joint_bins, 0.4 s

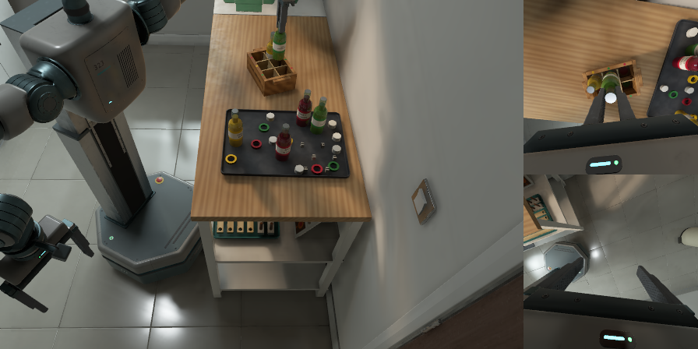R joints 5 102 6 113 105 -96 24, 414 -549 1152, 0 0 -100, 0 -100 0, 128. L joints 106 95 -90 105 -87 106 54, 392 641 1112, 0 0 -100, 68 -73 0, 24. Torso joints 762. Base. Camera 903 -629 1941, -24 54 -80, 89 45 4

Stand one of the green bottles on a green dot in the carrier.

128 128 128 128 128 128 128 255 146 128 111 128 127 129 128 0 128 128 128 128
